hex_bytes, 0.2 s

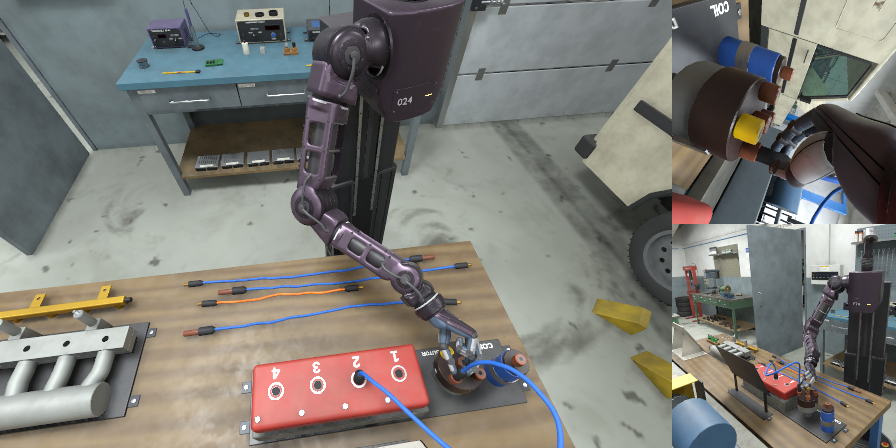R 241 643 159, -1 44 -90, 100 -7 -5, 10, tips 11 28 104, 20 48 105, 7 52 105, -9 36 47, -18 35 43. Base. Camera 803, 0 77 64, 100 1 0

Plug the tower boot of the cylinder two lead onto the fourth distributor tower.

7E58127F8800800800FFF800800800800800800800800800800800800800800800800800800
